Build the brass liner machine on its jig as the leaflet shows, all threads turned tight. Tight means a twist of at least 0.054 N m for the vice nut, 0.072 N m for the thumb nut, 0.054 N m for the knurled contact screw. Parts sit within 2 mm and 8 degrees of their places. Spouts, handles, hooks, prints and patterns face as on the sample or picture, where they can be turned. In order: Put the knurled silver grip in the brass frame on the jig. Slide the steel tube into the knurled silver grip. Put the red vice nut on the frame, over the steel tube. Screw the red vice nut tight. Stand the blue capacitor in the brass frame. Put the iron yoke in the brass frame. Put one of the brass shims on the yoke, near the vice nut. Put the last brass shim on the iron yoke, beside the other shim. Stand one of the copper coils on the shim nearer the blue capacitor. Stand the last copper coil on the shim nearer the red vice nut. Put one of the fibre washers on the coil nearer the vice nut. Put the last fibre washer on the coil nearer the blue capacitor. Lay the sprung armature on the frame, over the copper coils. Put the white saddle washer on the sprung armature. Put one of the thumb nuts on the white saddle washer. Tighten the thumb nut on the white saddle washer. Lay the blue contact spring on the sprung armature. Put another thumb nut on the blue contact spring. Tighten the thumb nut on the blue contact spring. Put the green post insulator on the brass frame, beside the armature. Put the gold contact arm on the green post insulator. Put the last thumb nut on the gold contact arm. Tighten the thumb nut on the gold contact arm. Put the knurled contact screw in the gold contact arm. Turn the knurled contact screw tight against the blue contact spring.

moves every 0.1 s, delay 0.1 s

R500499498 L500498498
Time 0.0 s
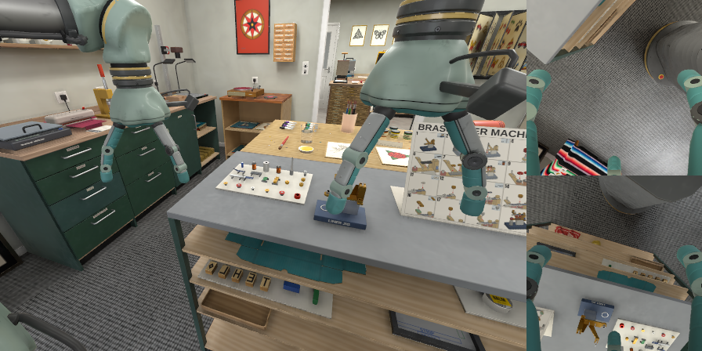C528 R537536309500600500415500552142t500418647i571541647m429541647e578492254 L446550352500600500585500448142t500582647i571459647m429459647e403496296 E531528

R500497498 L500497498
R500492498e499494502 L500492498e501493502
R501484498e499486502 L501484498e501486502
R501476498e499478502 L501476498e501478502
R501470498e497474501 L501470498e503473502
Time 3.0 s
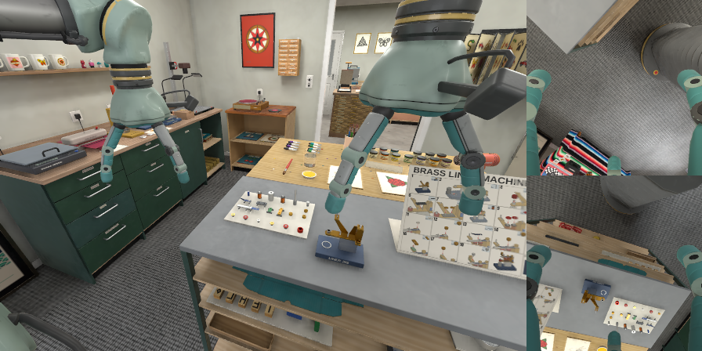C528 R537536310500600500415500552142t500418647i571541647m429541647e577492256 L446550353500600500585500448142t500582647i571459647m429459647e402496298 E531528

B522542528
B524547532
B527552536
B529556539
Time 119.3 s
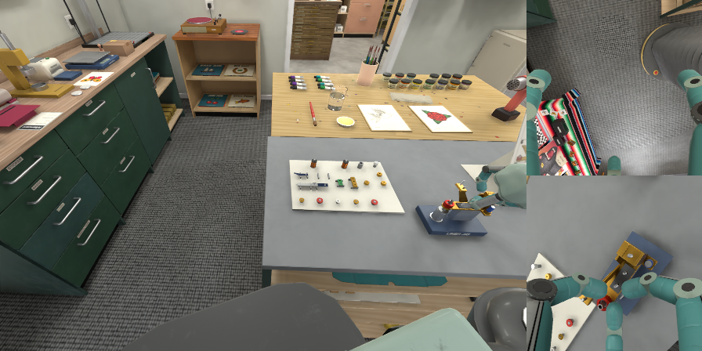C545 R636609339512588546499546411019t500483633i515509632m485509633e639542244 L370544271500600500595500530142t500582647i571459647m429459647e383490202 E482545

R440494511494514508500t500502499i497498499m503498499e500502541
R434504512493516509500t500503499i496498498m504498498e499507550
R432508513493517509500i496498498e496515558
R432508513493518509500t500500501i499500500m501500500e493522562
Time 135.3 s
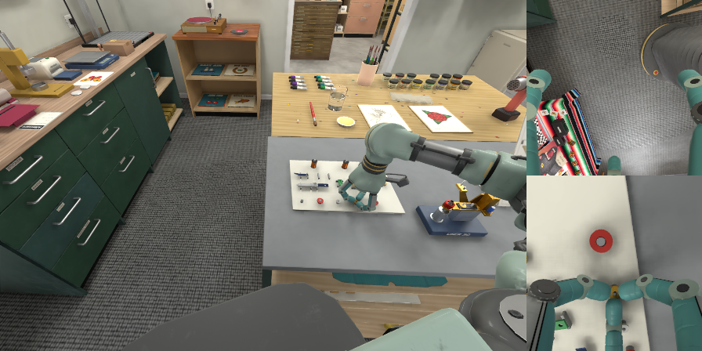C545 R572640358500600500430500429010t500487632i512507632m490506632e620572306 L370544271500600500595500530142t500582647i571459647m429459647e384490202 E482545

R502476497
R512463491501497498500
R524458482501493497500
R537460474502489495500
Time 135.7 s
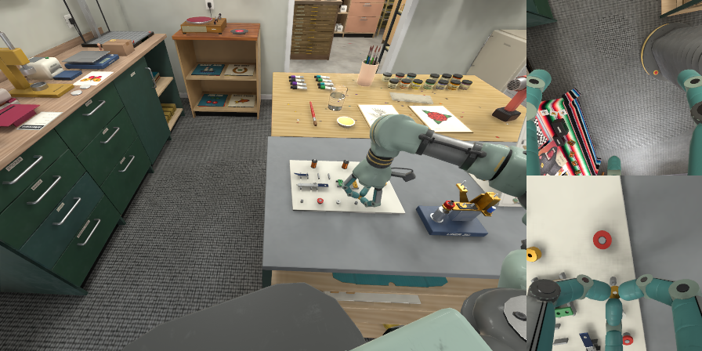C545 R574632356501600501431501428010t500487632i512507632m490506632e621569305 L370544271500600500595500530142t500582647i571459647m429459647e384490201 E482545

R544465468502487495500
R549469466502486494500
R550471465501485494500
R551472468501485493500
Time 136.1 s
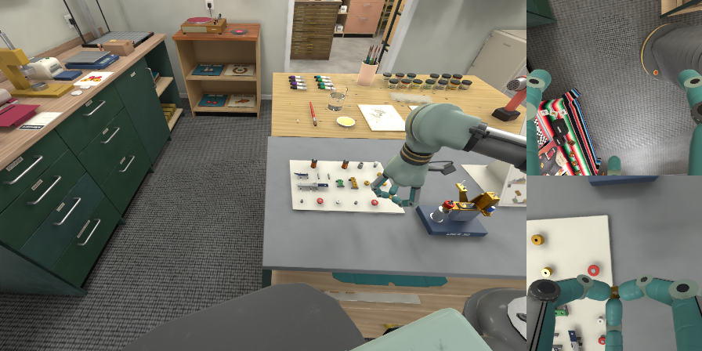C545 R591619344507600504445508417010t500487632i512507632m490506632e633557288 L370544271500600500595500530142t500582647i571459647m429459647e384490202 E482545

R553475471500485493500
R557478478500485493500
R561482483500486493500e511483458
R563485488500486493500
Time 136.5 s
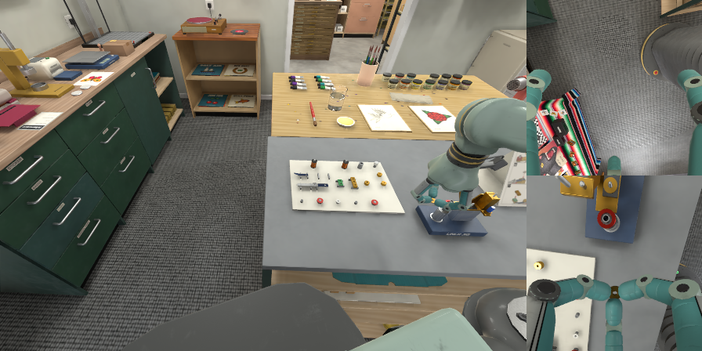C545 R611611336515599507462512408010t500487632i512507632m490506632e638548272 L370544271500600500595500530142t500582647i571459647m429459647e384490202 E482545

R564488491500486492500
R563491495500486492500i496496497m504499498
R559496501500487493500
R540509512500490495500
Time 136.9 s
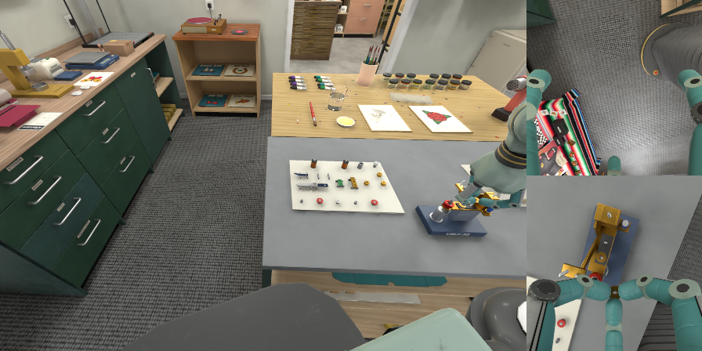C545 R630608334521597509476514404010t500487632i512507632m490506632e639546263 L370544271500600500595500530142t500582647i571459647m429459647e383490202 E482545

R520521521
R505526520
R500522512
R500513504
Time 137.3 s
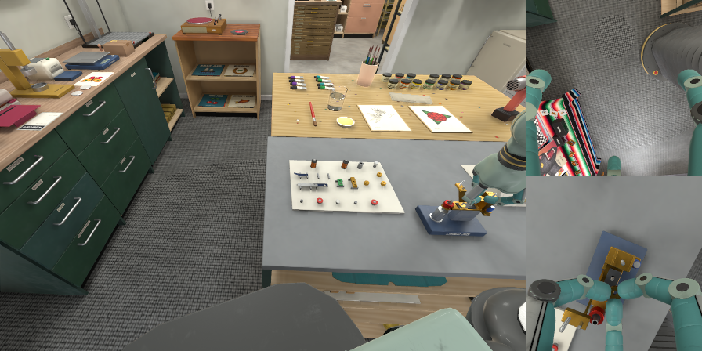C545 R638615340523597510483514402010t500487632i513506632m490506632e639548265 L370544271500600500595500530142t500582647i571459647m429459647e383490202 E482545

hold
hold
R499498498
hold
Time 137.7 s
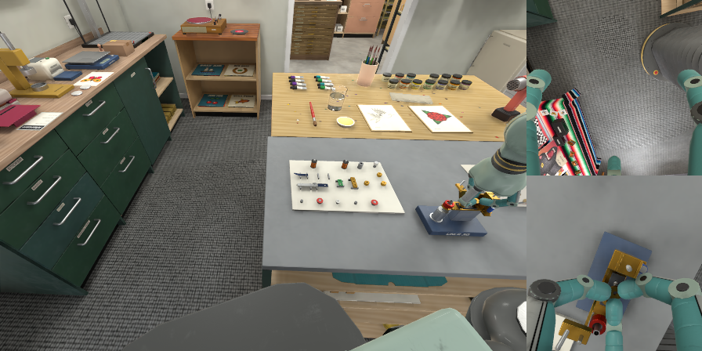C545 R639618341524597510483515402010t500487632i513506632m490506633e639549267 L370544271500600500595500530142t500582647i571459647m429459647e383490202 E482545

Ri494498497m504498498
R500501499
R501503499
R502505499
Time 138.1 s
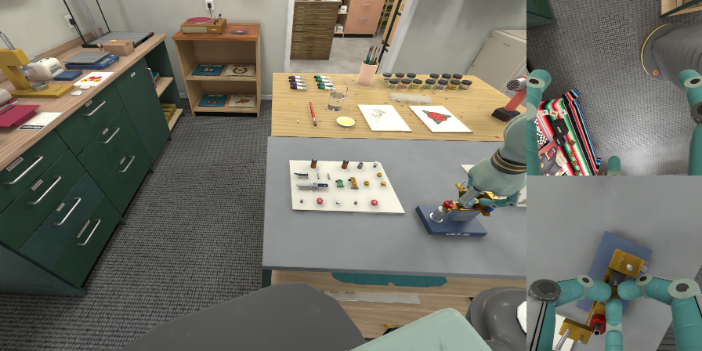C545 R639618341524597510483515402010t500488632i512506633m489506633e639549267 L370544271500600500595500530142t500582647i571459647m429459647e383490202 E482545

R502505499
R501505499
R500504499
hold
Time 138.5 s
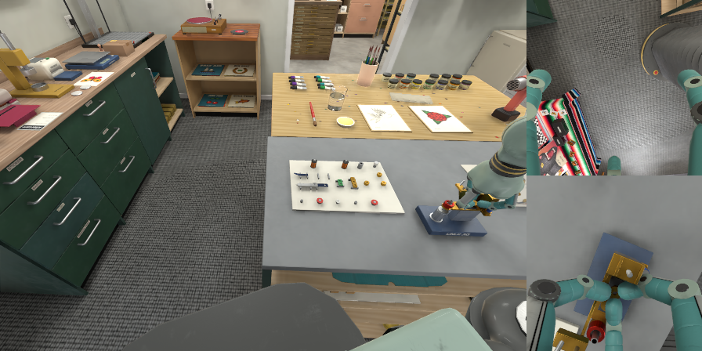C545 R639620341524597510483515402010t500487632i512506633m489506633e639549267 L370544271500600500595500530142t500582647i571459647m429459647e383490202 E482545

R500498499
R500498499
hold
hold
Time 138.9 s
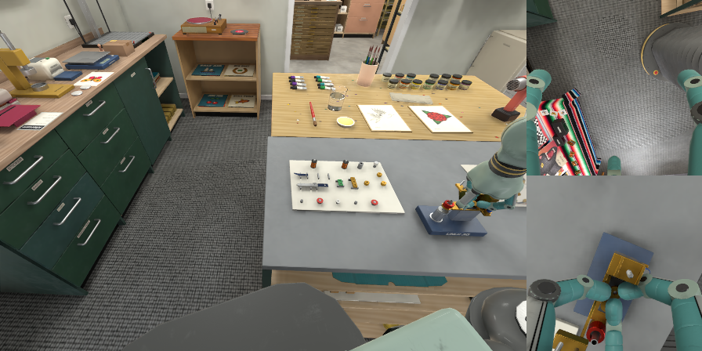C545 R639620341524597510483515402010t500487632i512506633m489506633e639549267 L370544271500600500595500530142t500582647i571459647m429459647e383490202 E482545

hold
hold
Rt500503499
Rt500501499i497499498m502499499
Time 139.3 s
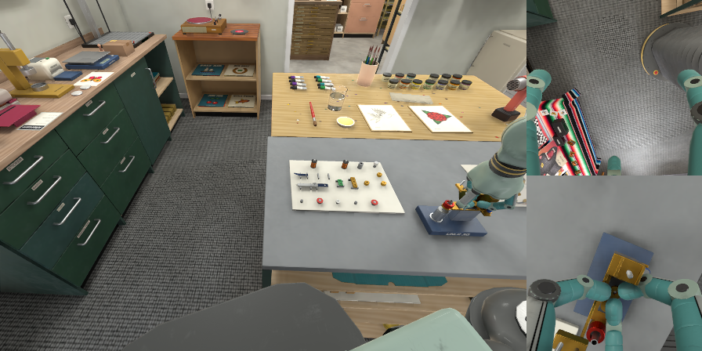C545 R639620341524597510483515402010t500487632i512506633m489506633e639549267 L370544271500600500595500530142t500582647i571459647m429459647e383490202 E482545

Rt500499500i501500500m500501500
Rt500498500i502501500m498501500
hold
Ri501501500m497501500
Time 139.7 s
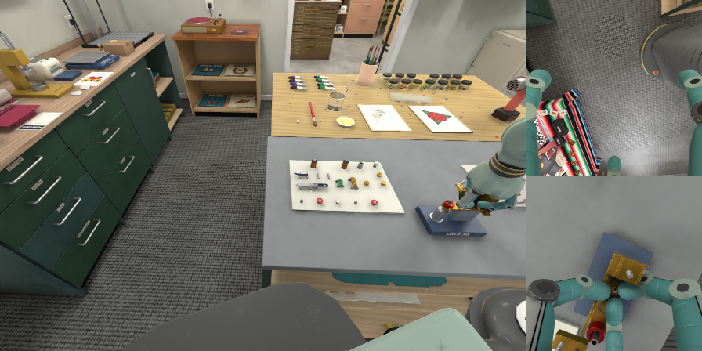C545 R639620341524597510483515402012t500486632i513507633m489506633e639549267 L370544271500600500595500530142t500582647i571459647m429459647e383490202 E482545

Rm498501500
R499494499
R498487498
R497481498
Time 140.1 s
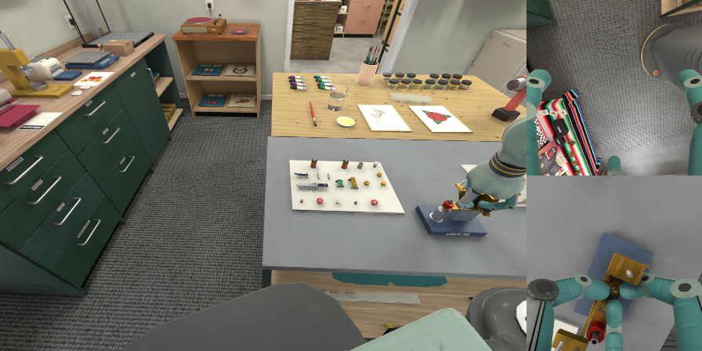C545 R639620341524597510483515402014t500486632i513507633m487507633e639549267 L370544271500600500595500530142t500582647i571459647m429459647e383490202 E482545

R497480497
R498485498
R499491498
hold
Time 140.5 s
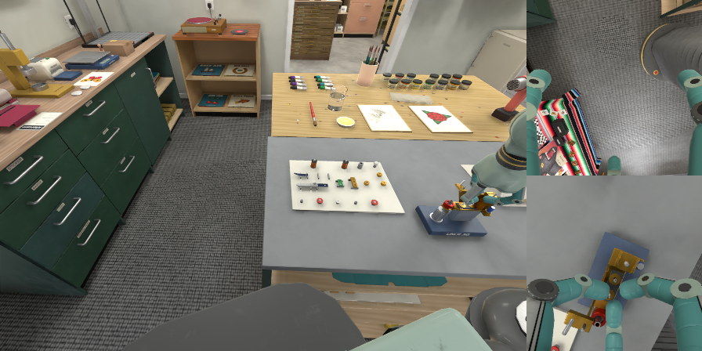C545 R638614341524597511483515402014t500486632i513507633m487508633e639548266 L370544271500600500595500530142t500582647i571459647m429459647e383490202 E482545

R500498498499500500500
hold
Rt500499500
hold
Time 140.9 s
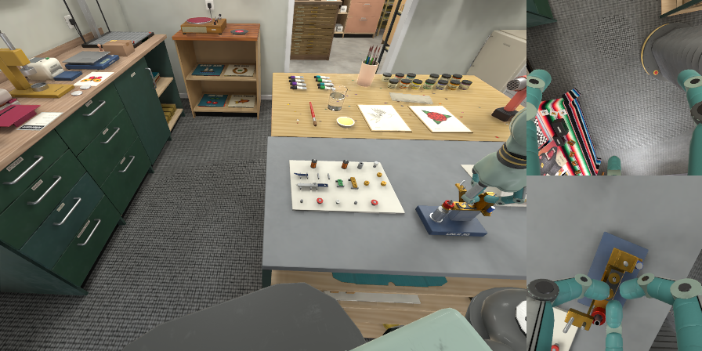C545 R638614340524597510483514402014t500485632i513507633m487508633e639548266 L370544271500600500595500530142t500582647i571459647m429459647e383490202 E482545

R500492499t500497500i502502500m498501500
R499481499t500497500
R493467503i502501500m498501500
R483458509500501501500
R468464519500502502500
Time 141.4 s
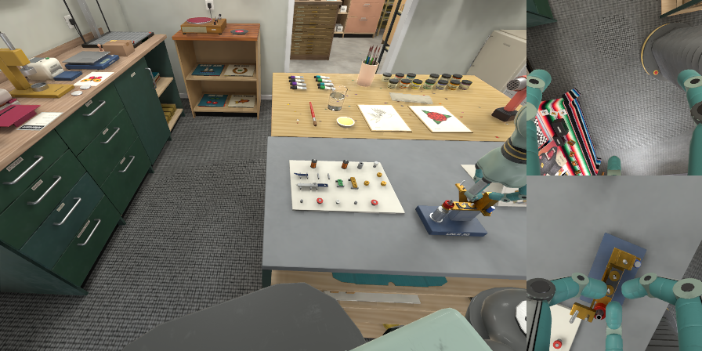C545 R638609341524597510483514402019t500482632i515509633m485508633e639547266 L370544271500600500595500530142t500582647i571459647m429459647e383490202 E482545

R454481529499503504500
R444498535499503504500
R440507538499503505500
R440508538499503504500
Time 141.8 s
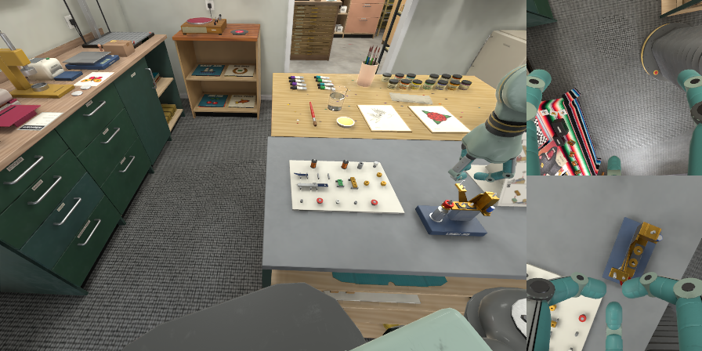C545 R622601351520598508480512403020t500482632i516509633m484509633e635553284 L370544271500600500595500530142t500582647i571459647m429459647e383490202 E482545

R440508537499503505500
R439508537499503505500e467520556
R440509537499503505500
R440511537499503504500
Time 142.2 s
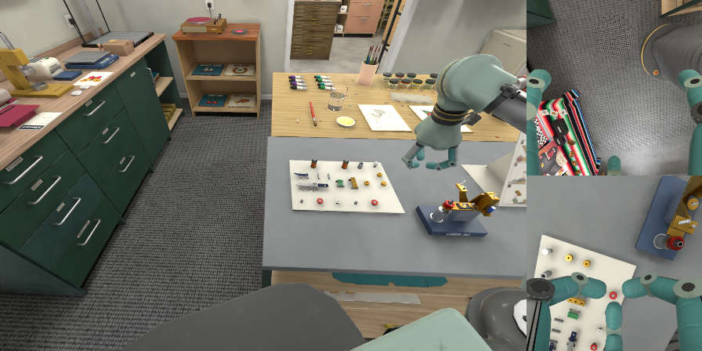C545 R604604363515599506476510403020t500482632i516509633m484509633e627560298 L370544271500600500595500530142t500582647i571459647m429459647e384490202 E482545

R441514536499503504500
R441518536499503504500
R442519536499503505500
R442520536499503505500
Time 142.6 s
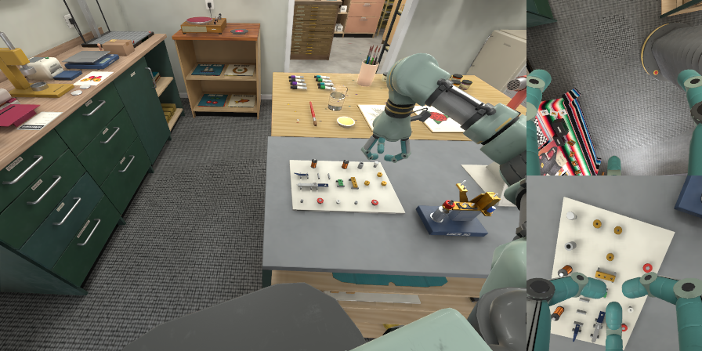C545 R583609376510599504472507404020t500482632i516509633m484509633e613564315 L370544271500600500595500530142t500582647i571459647m429459647e384490201 E482545

R442520535499504505500
R443520535499504504500
R443520535499503504500
R449521532499502504500
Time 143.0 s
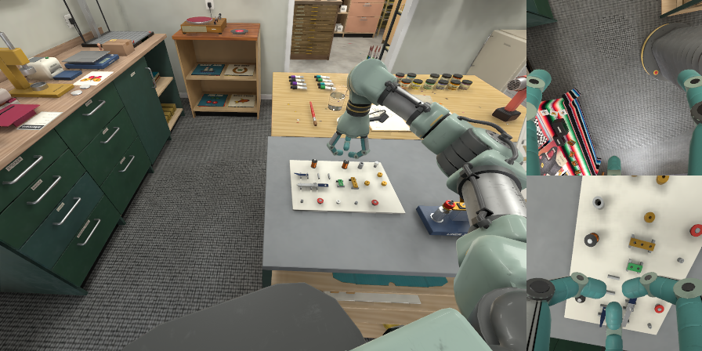C545 R563617389504600501467503406020t500482632i516509633m484509633e595570328 L370544271500600500595500530142t500582647i571459647m429459647e384490201 E482545

R457523526500502503500
R472523517500502502500
R486522508
R497516502
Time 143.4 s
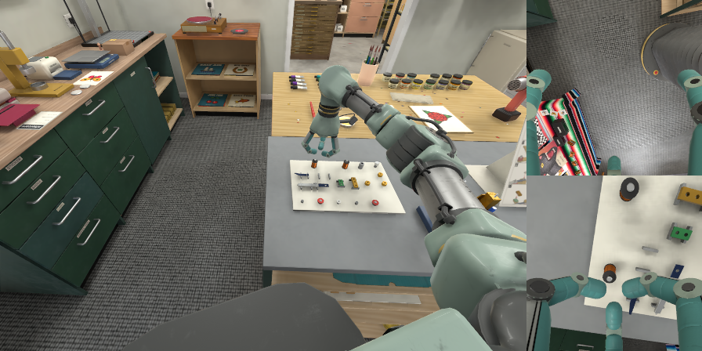C545 R548625399501600499465500406020t500482632i516509633m484509633e577573335 L370544270500600500595500530142t500582647i571459647m429459647e384490201 E482545

hold
hold
hold
hold
